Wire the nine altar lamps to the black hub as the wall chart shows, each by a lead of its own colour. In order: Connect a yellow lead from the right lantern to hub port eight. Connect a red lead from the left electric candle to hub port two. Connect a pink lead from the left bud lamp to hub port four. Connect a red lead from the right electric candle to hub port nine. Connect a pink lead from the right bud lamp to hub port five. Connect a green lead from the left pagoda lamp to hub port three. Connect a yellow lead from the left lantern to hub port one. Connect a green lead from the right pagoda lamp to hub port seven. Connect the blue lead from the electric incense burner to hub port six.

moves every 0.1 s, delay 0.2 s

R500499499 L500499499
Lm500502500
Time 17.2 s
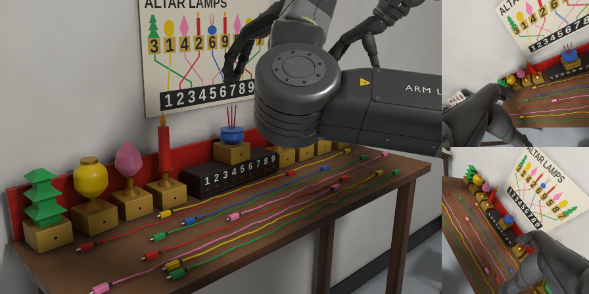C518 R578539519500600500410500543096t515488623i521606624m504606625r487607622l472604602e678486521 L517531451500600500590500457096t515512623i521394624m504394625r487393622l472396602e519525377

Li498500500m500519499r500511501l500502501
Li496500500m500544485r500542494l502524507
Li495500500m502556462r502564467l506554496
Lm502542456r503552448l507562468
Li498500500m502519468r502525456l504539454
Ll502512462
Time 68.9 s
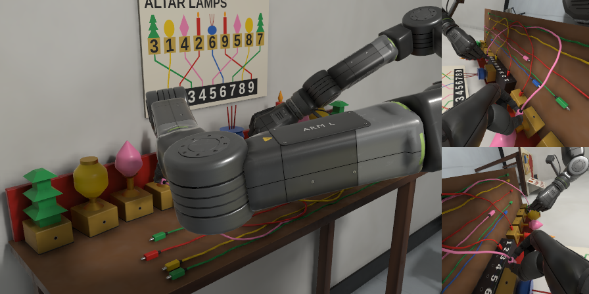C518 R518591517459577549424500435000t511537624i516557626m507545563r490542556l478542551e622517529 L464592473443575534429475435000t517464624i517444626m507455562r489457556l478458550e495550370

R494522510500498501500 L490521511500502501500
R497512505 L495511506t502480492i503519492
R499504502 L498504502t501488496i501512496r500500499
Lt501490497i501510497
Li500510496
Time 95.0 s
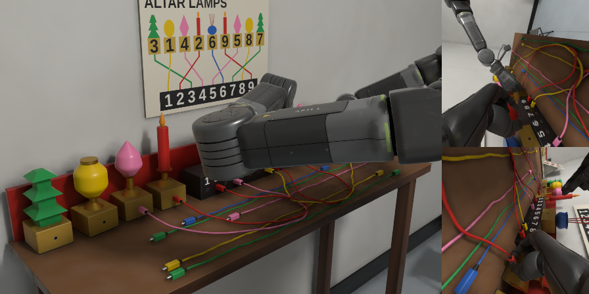C518 R554611566471578555419511442000t513538623i516560626m506545562r490543556l478542551e653533539 L532583521462576553419500442008t515470624i515436625m506457574r490459565l478460559e500550412

R500499499
hold
Rt503513496i502487496
R500499500t503514496
Ri502486495
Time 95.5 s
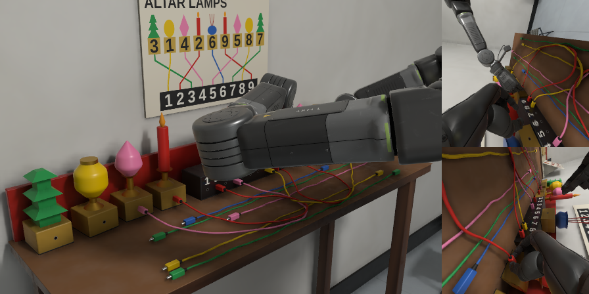C518 R553610566471578555419511442000t513538624i516560626m506545562r490543556l478542551e653533539 L532583521462576553419500442008t515470624i515436625m506457574r490459565l478460559e500550412

R499499501
R498499501t503517494i502482494
R497499502t503520492i502480492
R497499503t504523490i503478490
R497499504t504526489i504475489
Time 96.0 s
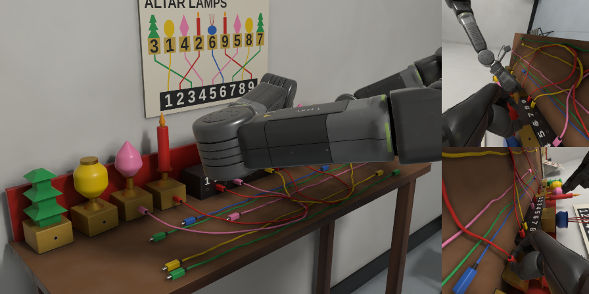C518 R553611566471579555419511442000t513538624i517559626m506545562r490543556l478542551e652534539 L532583521462576553419500442008t515470624i515436625m506457574r490459565l478460559e500550412

R497498504t504529487i505473487
R496498504t504530486i505471486
R496499505
R496499504
hold
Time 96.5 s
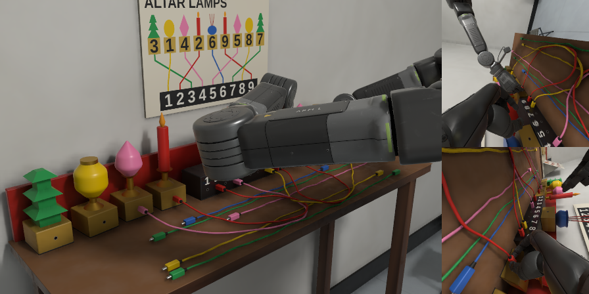C518 R552611568471579555419511442000t513539624i517559626m506545562r490543556l478542551e651536539 L532583521462576553419500442008t515470624i515436625m506457574r490459565l478460559e500550412

R498499502
R499499500
R500499499
R501499498
R501499497
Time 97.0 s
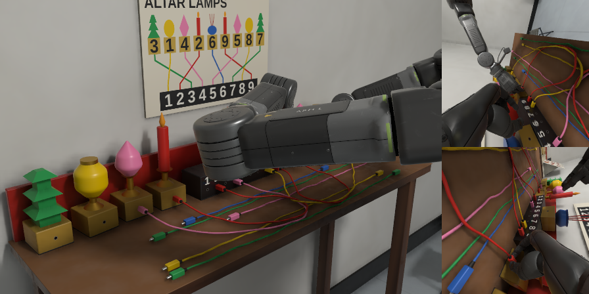C518 R552610568471579555419511442000t513539624i517559626m506545562r490543556l478542551e651535539 L532583521462576553419500442008t515470624i515436625m506457574r490459565l478460559e500550412

hold
hold
hold
hold
hold
R500498498t503516494i502485494
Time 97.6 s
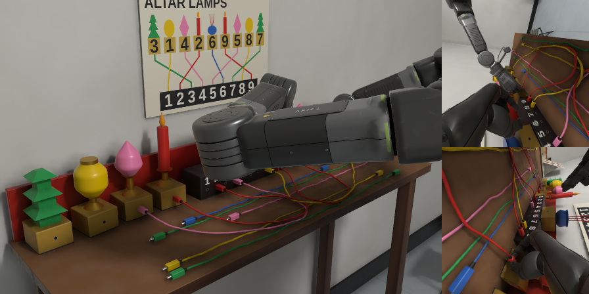C518 R552611567471578555419511442000t512539624i517559626m506545562r490543556l478542551e652535539 L532583521462576553419500442008t515470624i515436625m506457574r490459565l478460559e500550412

R500497498t501500500i500499500
Rt500499500i500501500
R500495498t500498500i500501500 L500497499
R500488497t500499500i500502500 L500490499
R501478496t500498500i500502500e502484500 L500484498
R507466493501503500500t501494500i499505499m500499504r500498504l501498502 L499488497500497500500
R517458490501506501500t502494500i499502499m500499506r500499503l501497503e520464498 L497498496500493500500
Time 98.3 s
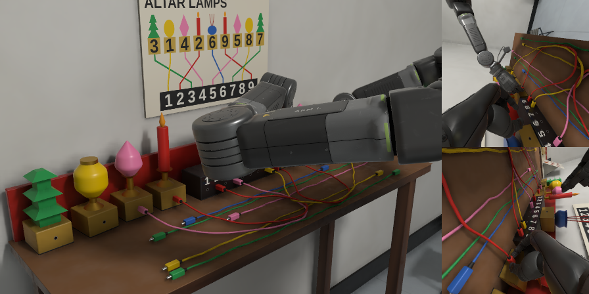C518 R552608567471578555419511442002t512536624i517562626m506545562r490543556l478542551e652532539 L532581521462576553419500442008t515470624i515436625m506457574r490459565l478460559e500549412

R529459487500510501500m500500507r500498507l500499504e536472497 L495510494500488500500
R539465486500514501500t502498500i499499500m500500506l500499503e545489497 L494516492500484500500
R545472489500518501500m500500505r500500504e550499495 L492518490500479500500e502515499
R549479496501523501500m500499504r500500502l501500502 L489516488500474500500
R551485505501527502500m500500502r500500502l501500502 L486508485501470500500
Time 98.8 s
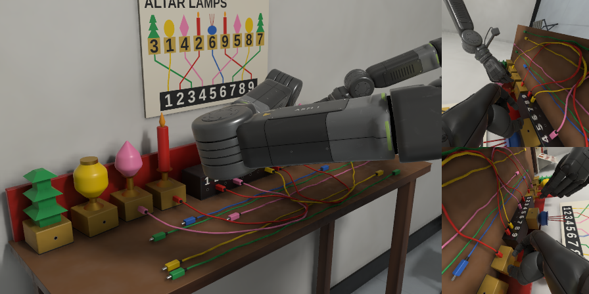C518 R564591562478577559412510454009t514530624i516565625m506544570r490541563l478539556e669522537 L529583519454576546429500429008t515470624i515436625m506457574r490459565l478460559e500553411

R552495512501529502500m500500502r500500502 L485507480501468500500
R550498518501530503500r500500502l500500502 L484503477500468500500
R549499523501529502500 L485501475500467500500
R548500526501529502500l500500502 L485500473500467500500
R548501528501529502500e519505492 L485500471500467500500
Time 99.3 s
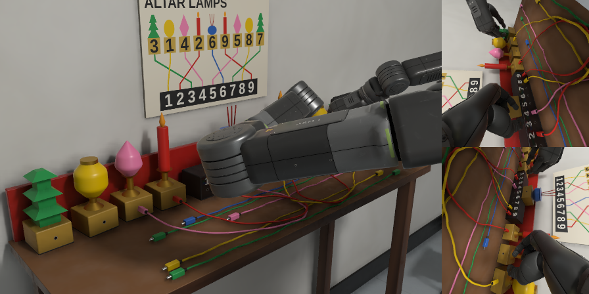C518 R589587567503576565400506497008t515530624i515564625m506543574r490541566l478539558e688527533 L522587510438576519471500404008t515470624i515436625m506457574r490459565l478460559e503559412

R548501529501529502500e515503493 L484500470499468500500
R547501531501528502500 L483501470499468500500e505502509
R546501533501528502500 L482501471499468500500
R545502534501528502500 L482501472499467500500
R540508532501527501500 L483508475499469500500
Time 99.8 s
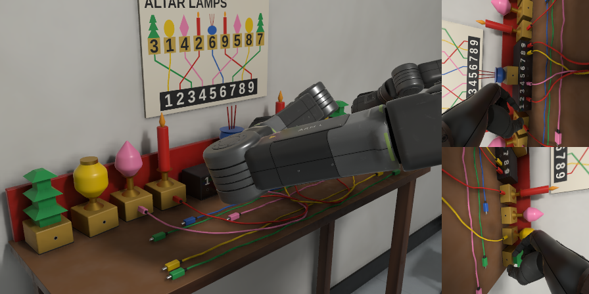C518 R613588581529576558409503542008t515530624i515564625m506543574r490541566l478539560e696529529 L514588496437577486523501403008t515470624i515436625m506457574r490459565l478460559e505561415

R532520527501523501500 L484520480499474500500
R522530521501517501500 L486531486499481500500
R514536514501511500500 L490538491499487500500
R508534508501506500500 L494536494500492500500e506514498
R505529504501504500500 L497530496500495500500
